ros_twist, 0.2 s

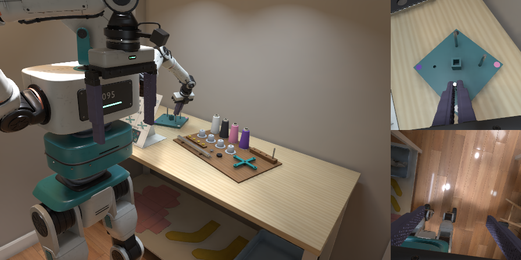R 410 -162 458, 0 0 -100, 0 -100 0, 128. L -207 792 91, -45 16 -88, 33 95 0, 7. Base. Camera 849 -547 701, -51 76 -39, 81 58 6

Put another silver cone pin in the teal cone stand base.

right_twist: {linear: {x: 0.000, y: 0.000, z: 0.000}, angular: {x: 0.00, y: 0.00, z: 0.00}}
right_gripper: {position: 0.128}
left_twist: {linear: {x: -0.005, y: -0.002, z: -0.021}, angular: {x: 0.00, y: 0.00, z: 0.00}}
left_gripper: {position: 0.000}
cmd_vel: {linear: {x: 0.000, y: 0.000}, angular: {z: 0.00}}
